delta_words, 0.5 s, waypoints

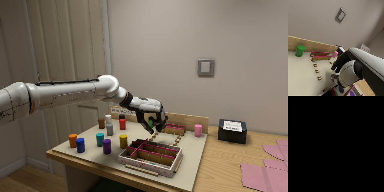R 41 320 737, 26 96 14, 92 -29 26, 13, tips 21 49 176, 34 83 178, 9 84 178, -14 58 94, -30 55 85. Base. Camera 410, -1 22 98, 100 2 0

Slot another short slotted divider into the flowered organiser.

R right 59 away 76 tipaway 2 ccw 33 tipright 7 open 1t500500500i500500500m499500500r500500500l501500500
